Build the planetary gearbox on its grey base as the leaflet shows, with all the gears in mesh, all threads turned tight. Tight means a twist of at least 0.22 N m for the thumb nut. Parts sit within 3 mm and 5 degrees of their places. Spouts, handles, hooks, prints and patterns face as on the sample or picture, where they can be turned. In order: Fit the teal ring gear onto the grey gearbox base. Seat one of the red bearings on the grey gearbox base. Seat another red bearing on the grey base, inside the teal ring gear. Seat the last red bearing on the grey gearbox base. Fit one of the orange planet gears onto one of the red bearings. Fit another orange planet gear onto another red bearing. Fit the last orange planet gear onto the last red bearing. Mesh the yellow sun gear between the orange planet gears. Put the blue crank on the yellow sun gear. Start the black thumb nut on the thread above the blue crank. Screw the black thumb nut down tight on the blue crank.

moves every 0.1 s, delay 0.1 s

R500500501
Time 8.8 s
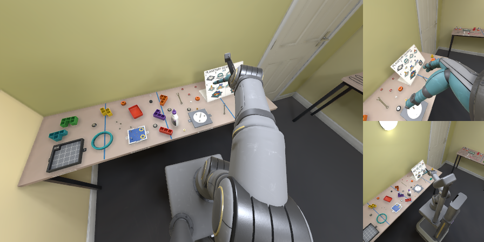C556 R546585362459568561589516543080t513490603i520589604m505590605e520549245

hold
Ri501500500
Rm501500500
Ri502500500m502500500
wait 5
B500502501
B502508504
B503517508
B505526512
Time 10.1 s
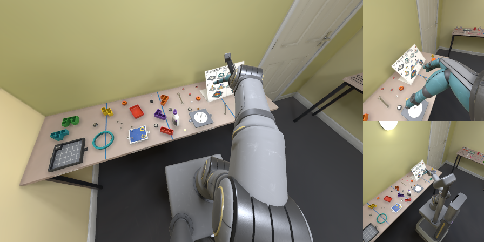C556 R546585362458568561589516543080t513490603i520589604m505590605e519549245

B506534515
B507541519
B508548522
B509555525
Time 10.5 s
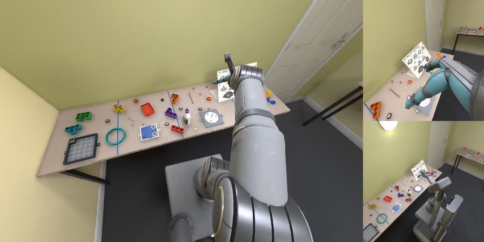C556 R546585362458568561589516543080t513490603i520589604m505590605e519549245

B510560527
B511564530
B511567531
B511570532
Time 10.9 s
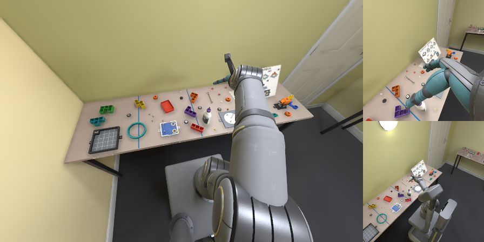C556 R546585362458568561589516543080t513490603i520589604m505590605e520549245

B512572533
B512572533
B512571533
B511569532
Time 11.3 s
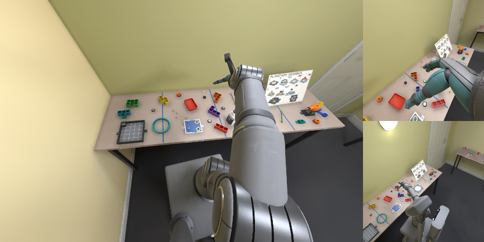C556 R546585362459568561589516543080t513490603i520589604m505590605e520549245

B511567530
B510563528
B510558527
B509551524
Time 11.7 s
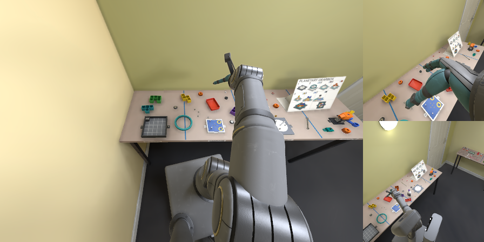C556 R546585362459568561589516543080t513490603i520589604m505590605e523549245

B508545521
B506538517
B505530514
B504522510
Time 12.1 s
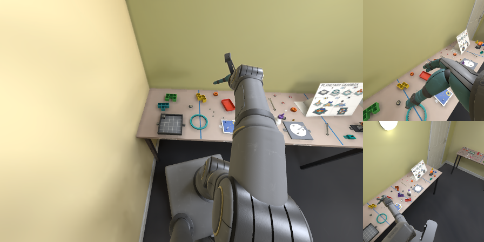C556 R546585362459568561589516543080t513490603i520589604m505590605e521549245

B503514506
hold
hold
hold
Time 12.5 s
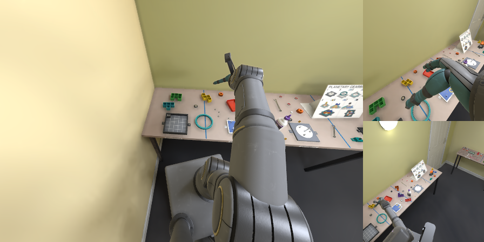C556 R546585362459568561589516543080t513490603i520589604m505590605e520549245

hold
R500501501i500499500
R502506502498500499500t500506501i500491501m500494500
R503513504496499497500t500511501i500486501m500488500
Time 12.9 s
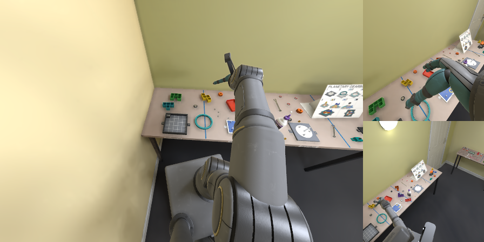C556 R546585362459568560589516543080t513491604i520586605m505588605e520549245

R503526508493498495500t500512501i500486501m500488500
R503539512490497492500t500512500i500488500m500488500
R503552515487496490500t500511500i500489500m500488500
R503559517485496489500t500512500i500490500m500488500
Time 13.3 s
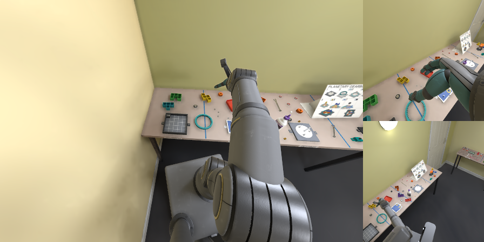C556 R547594364462575554589514544055t513504605i520570606m505574605e520547249

R503563518485496488500t500512500i500495500m500488500
R502564519485496488500t500509500i500494500m500495500
R501565518485495487500t500503500m500495500
R501565518485495487500i500499500m500499500
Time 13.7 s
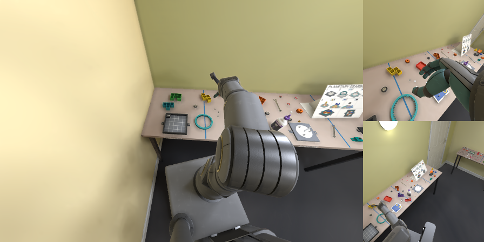C556 R548615369471588538588510546033t513517605i520562606m505563605e523544263

R500564518485495487500t501509498i500495499m500494499
R500563518485495487500t500502500i500499500m500499500
R500564517486495487500t500508499i500495499m500496499
R500564516486495487500t499498500i500502500m500501500
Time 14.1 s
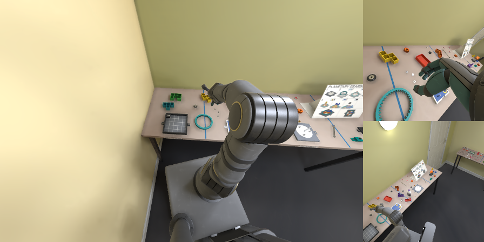C556 R548639374484597518586506550025t513521604i520558605m505559605e536546287

R501562514487496487500t500498500i500502500
R500558511488496487500
R500546507491497490500
R500534504493498493500
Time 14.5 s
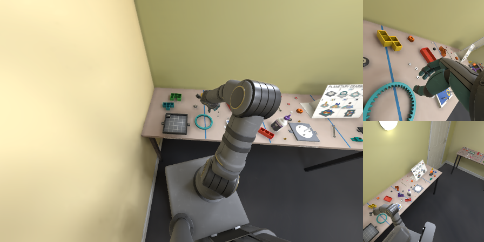C556 R549658377496600503585501553027t513520604i520560605m505560605e542556305

R500519502496499496500
R500509501
hold
hold
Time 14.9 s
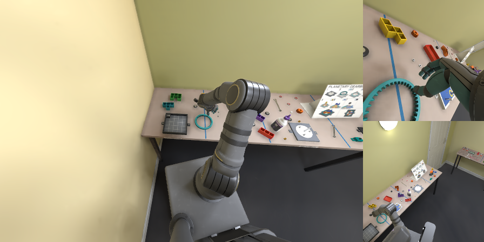C556 R549663378500600500584500554028t513519604i520560605m505560605e542559309

hold
R501506500
R501513499
R502523499
R502529499501500500500
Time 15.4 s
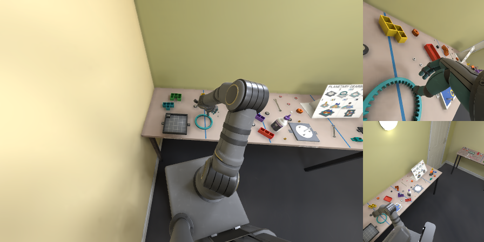C556 R549666378500600500584500554028t513519604i520560605m505560605e543561311

R502530499
R501525499
R500515500
R500507500
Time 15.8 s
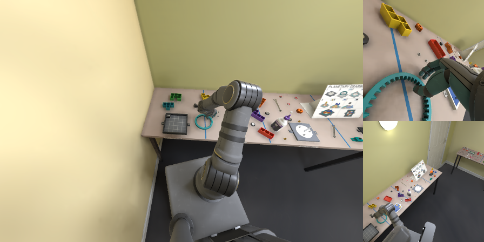C556 R550675377500600500584500554028t513519604i520560605m505560605e543565316

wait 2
R500500500
hold
Rt500504500i500495500m500496500
hold
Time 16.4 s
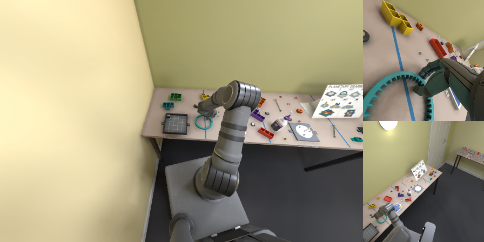C556 R550675377500600501584500554027t513519604i520560605m505560605e543565316

Ri500495500m500496500
Rt500503500i500495500m500496500
Rt500503500i500495500m500496500
Ri500495500m500496500
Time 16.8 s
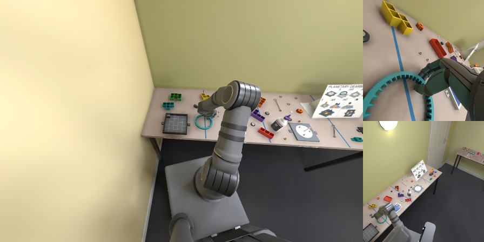C556 R550675377500600501584500554017t513524604i520554605m505554605e543565316

Rt499503500i500495500m500496500
Rt499503500i500494500m500496500
Rt500503500i500494500m500495500
Rt500499500i500499499m500495500
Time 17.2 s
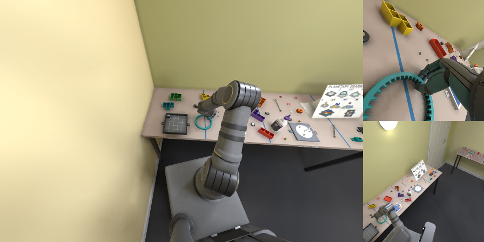C556 R550675377500600501584500554010t513526604i520549606m505549605e543565316

Rm500497500
Rt501510497i499494498m500497498
Rt502520493i498489496m500494496
Rt503526490i497486495m499491495
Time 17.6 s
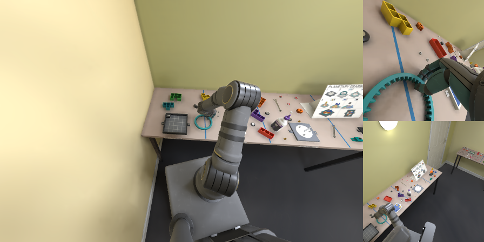C556 R550675377500600501584500554007t513527604i521546605m506547605e543565316

Rm499491495
hold
Rt503523491
hold
hold
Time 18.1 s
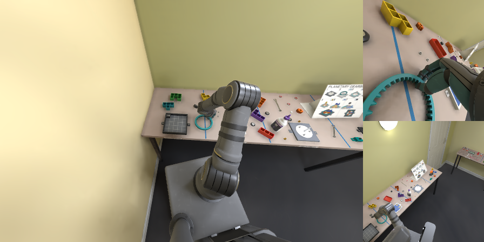C556 R550675377500600501584500554006t512528604i521546605m505547605e543565316

R500497500
R500493500
R500486501500499500500
R501479501
R501467501
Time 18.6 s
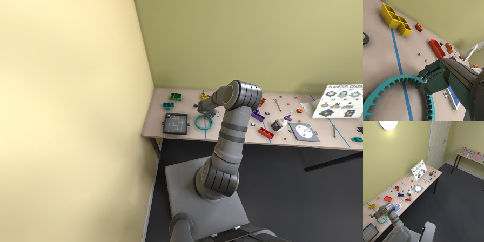C556 R550673377500600501584500554006t512528604i521546605m505547604e543564315

R502455502500498500500
R503443504
R504437505499497500500e499475465
R505433507499497500500t505523491
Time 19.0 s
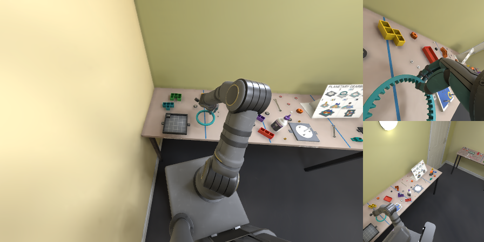C556 R550658378500600501583499556005t512528604i521545605m505547604e541557308

R507432509499497500500
R509431511500497500500
R511433513500497500500t503523490
R512436514500497500500
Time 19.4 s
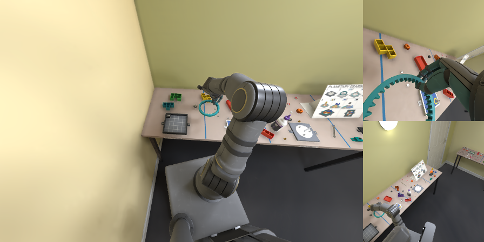C556 R553634382500600501581499559005t512528604i521545605m505546604e540550295

R512442515499497500500
R511454514
R509468511
R506482507500499500500
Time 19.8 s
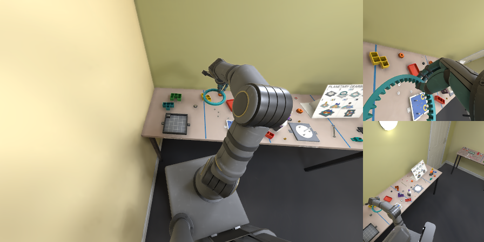C556 R556618386500600500580500561005t512528604i521545605m505547604e539549293

R503491504
hold
hold
hold
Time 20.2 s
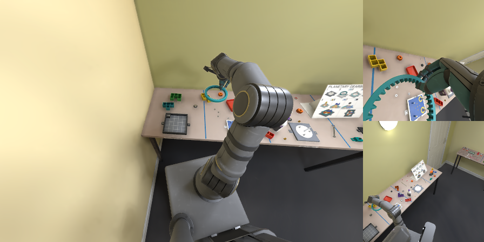C556 R557615387500600500579500561005t512528604i521545605m505547604e540549293

hold
B500496498
B499488496
B498479493
B497470490
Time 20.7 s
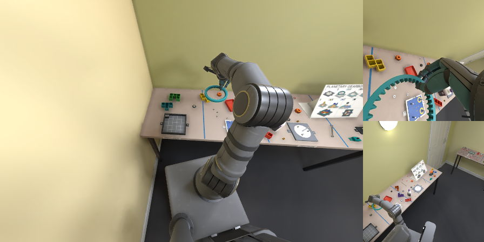C556 R558615387501600500579499561005t512528604i521545605m505547604e540549293

B497462487
B496455484
B495448482
R501500500 B494442480
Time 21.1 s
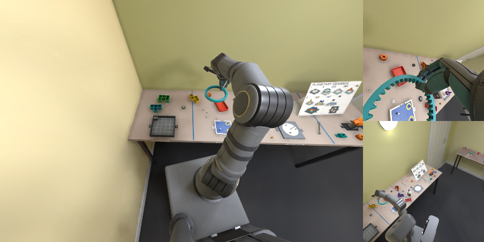C556 R558615387501600500579499561005t512528604i521545605m505547604e537549292

R501500500500500501500 B494437479
B494434477
B493431476
B493428475
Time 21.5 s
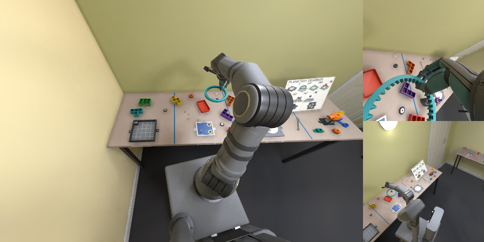C556 R557615387500600500579500561005t512528604i521545605m505547604e540549292

B493427475
B493428475
B493430476
B493432476
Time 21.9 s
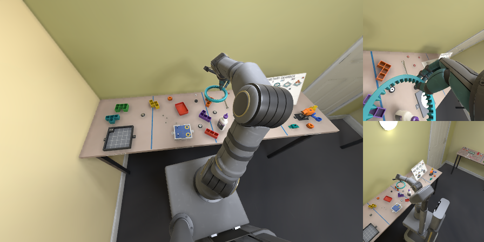C556 R557615387500600500579500561005t512528604i521545605m505547604e540549292

B494436477
B494440479
B495446482
B496452484
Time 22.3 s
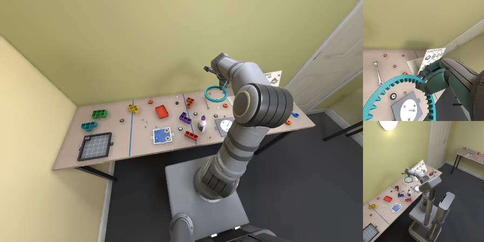C556 R557615387500600500579500561005t512528604i521545605m505547604e539549292

B496460486
B497468488
B498476491
B499484495
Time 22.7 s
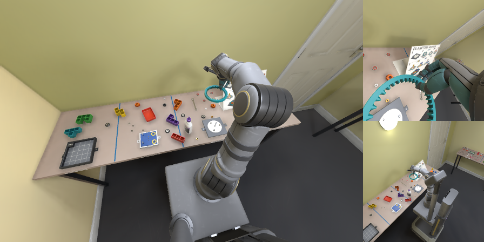C556 R557615387500600500579500561005t511528604i521545605m505547604e539549293

hold
hold
hold
R500507497500499500500 B500499500
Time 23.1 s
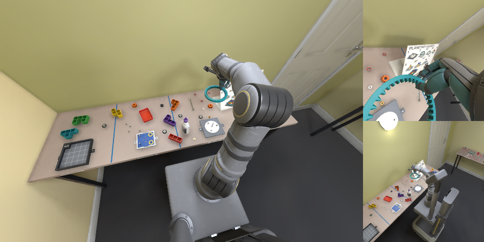C556 R557615387500600500579500561005t511528604i521545605m505547604e540549293

R502517494
R503533488500497501500
R502547483500496501500
R502558478500495502500
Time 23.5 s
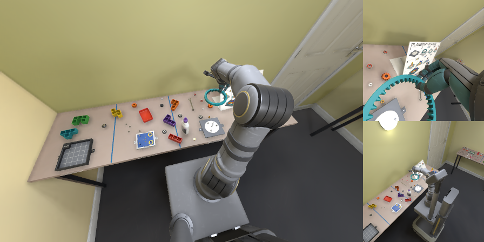C556 R558624384500600500577500563005t511528604i521545605m505547604e540548292

R503565477500494502500
R503569476500494502500
R503570476500493502500
R502568478500494502500e511512521
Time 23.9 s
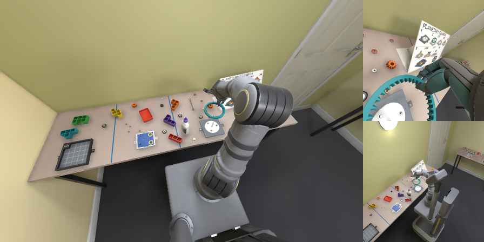C556 R559646376498600501573501568005t511528604i521545605m505547604e541550295

R501564480500494502500
R500552485500495502500
R500539491
R500522495500498501500
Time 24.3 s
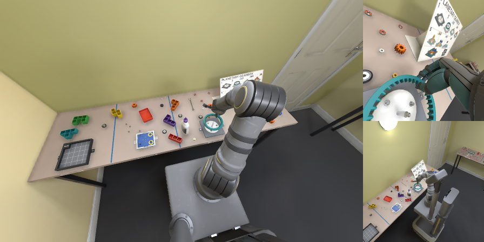C556 R559664371496600501569502572005t511528604i521545605m505547604e545554302

hold
R500503500
hold
hold
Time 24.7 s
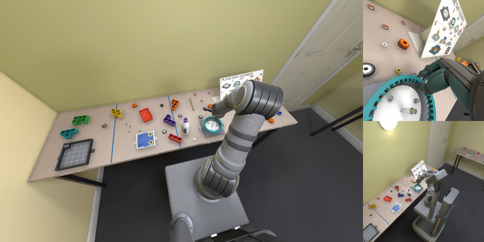C556 R559667370495600501568503573005t511528604i521545605m505547604e545555303

hold
R501503500
R502506501499500499500
R502510501499501499500
R501511501499501499500
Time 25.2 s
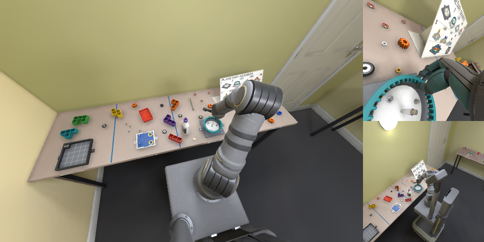C556 R559668371496600500568502573005t511528604i521545605m505547604e546556304

R500513500
R500513500
R500510500
hold
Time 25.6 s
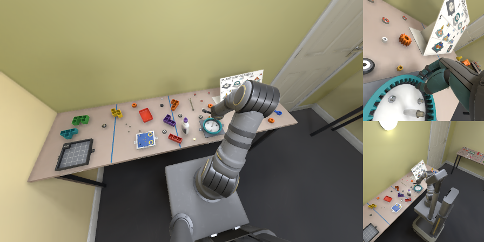C556 R560672371497600500569502572005t511528604i521545605m505547604e547559308

hold
hold
hold
R500501500t504520492i497491496m499492496
R500500500t503510496i499499498m500499498
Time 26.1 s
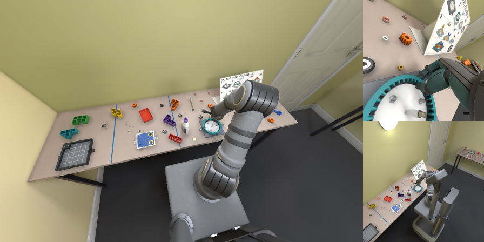C556 R560672371497600500569502572005t511528604i521545605m505547604e547559308

Rt502498500i500507500m500507501
R500499500t501494501i501510500m501509501
R500492501t501493501i500510500m500509501
R500483501t501493501i499507500m500505500
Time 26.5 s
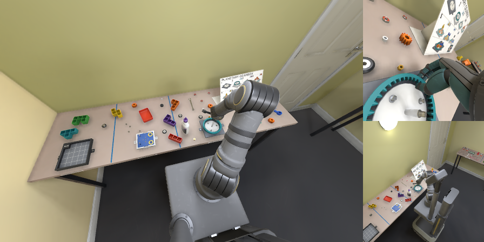C556 R560672371497600500569503572015t512525604i521553605m505554605e547559307

R500470500t500497500i499502500m500501500
R500460500
R500460500t500501500
R500467500
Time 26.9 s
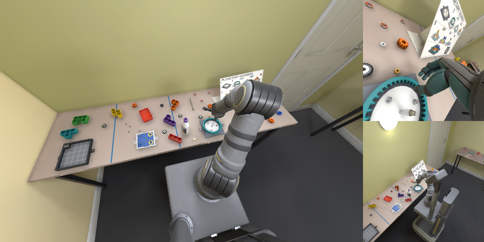C556 R560663371497600500569502572023t513521604i520557605m505557605e543553300

R500480500
hold
hold
hold
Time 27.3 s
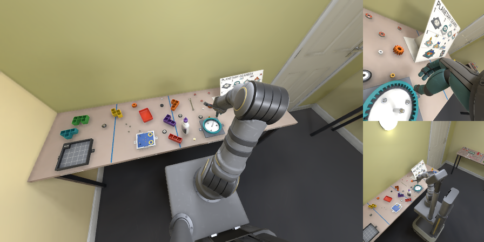C556 R560656371497600500569503572022t513522605i520557605m505557605e542551297

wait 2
Rt500497501i500505502m500497498
Rt500487501i498515502m499487488
Rt500476500i497525500m499482475
Rt500472498i495526497m500485466
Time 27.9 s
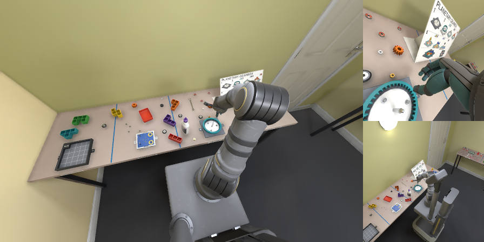C556 R560656371497600500569503572029t513515606i519567607m505548598e542551297

Rt500479498i495518497m501493471
Ri495508498m501498486
Rm500499494
Ri499500500m500500497
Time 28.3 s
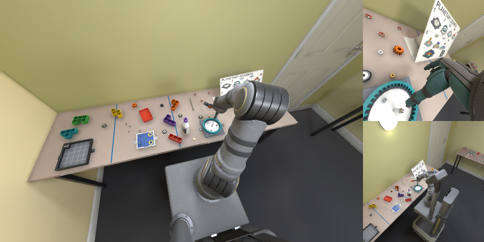C556 R560656371497600500569503572059t513491604i513589604m505536566e542551297

R500500502t500502501i500498501
R498500507500499500500t500507501i500493501
R495501514500497499500t500511498i500489496m500500499
R489503527500494499500t500511494i500488492
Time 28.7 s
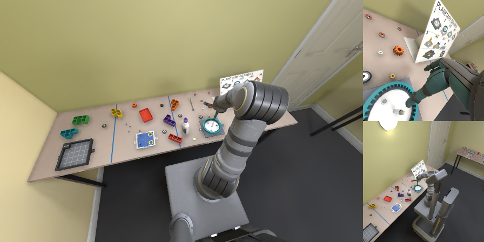C556 R559656372497600500569502573054t512493604i513583605m505537563e542551297

R484504539500491499500i500488487
R480506550500489499500t501504495i500490490
R478507556500487499500t497498492i501490494e511526533
R476508560501486499500i500498498
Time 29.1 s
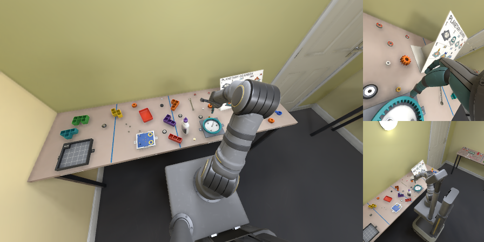C556 R554658386498600499560502580030t514508604i513566592m505537562e545557307

R476509561501486499500t499499488i501496500
R476510561501486500500t500507492i500497500
R476512560501486499500t500511495
R477514557501486499500t499502499i500497499
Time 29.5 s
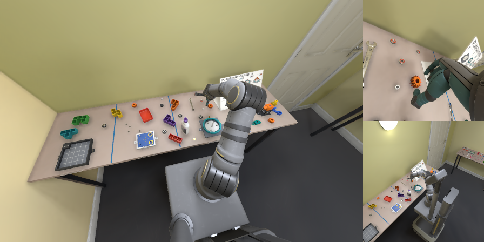C556 R546661406499600499546502589024t513513591i514562591m505537562e547569318

R480516552502488499500t500508498i502489497m500500498
R485516539501490500500t501503499i500500501m500500501
R490515526501493500500t501507498i501495499m500500499
R495510514501496500500t501500500i499505501m500500501
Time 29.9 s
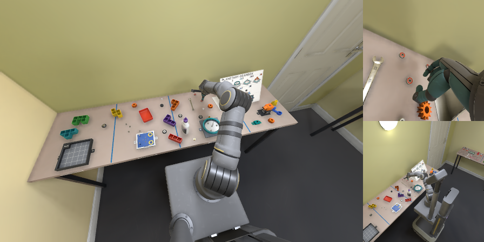C556 R540666420500600499536501593016t514518590i514557591m505536562e546583327

hold
Ri499505501
hold
hold
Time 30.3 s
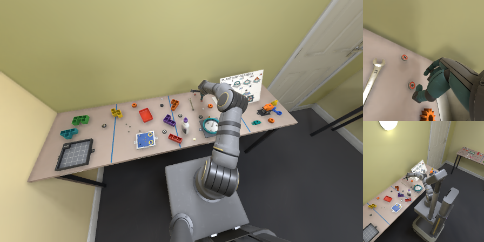C556 R540668422500600500534500594019t514518590i514561591m505536562e546585328

R501504499
R501509499
R501518499e502510503
R502524499
R502525499
